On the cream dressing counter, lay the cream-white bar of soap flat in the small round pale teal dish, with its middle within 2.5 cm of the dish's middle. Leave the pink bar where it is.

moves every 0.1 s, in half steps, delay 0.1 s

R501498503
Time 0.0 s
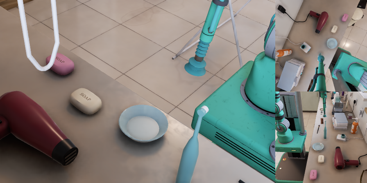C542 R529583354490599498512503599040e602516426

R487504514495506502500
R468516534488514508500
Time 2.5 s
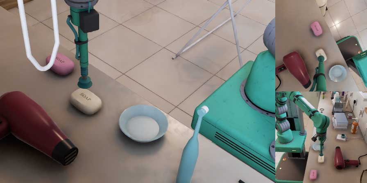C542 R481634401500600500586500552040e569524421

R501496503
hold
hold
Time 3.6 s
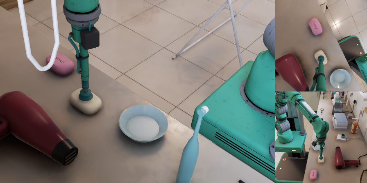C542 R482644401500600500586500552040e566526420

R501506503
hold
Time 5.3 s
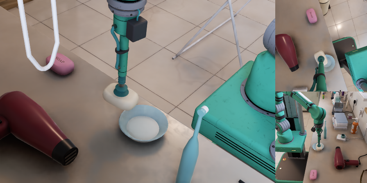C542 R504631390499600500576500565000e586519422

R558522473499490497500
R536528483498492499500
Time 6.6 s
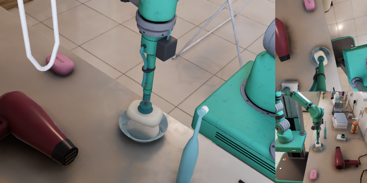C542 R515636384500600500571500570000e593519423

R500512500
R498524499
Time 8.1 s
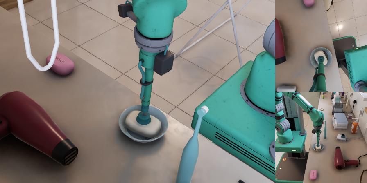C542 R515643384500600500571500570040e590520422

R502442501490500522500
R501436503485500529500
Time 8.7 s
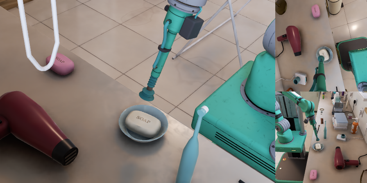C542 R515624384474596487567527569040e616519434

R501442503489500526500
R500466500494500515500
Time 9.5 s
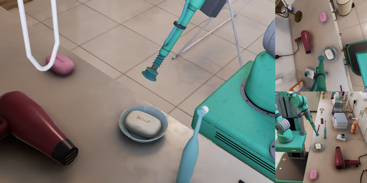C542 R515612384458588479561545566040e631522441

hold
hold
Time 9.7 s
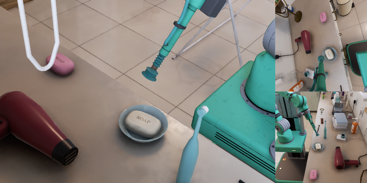C542 R515612384458588479561545566040e631522441

hold
hold
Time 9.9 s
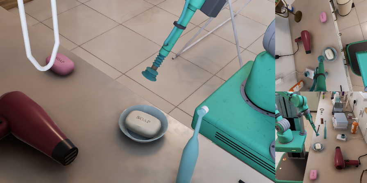C542 R515612384458588479561545566040e631522441

done
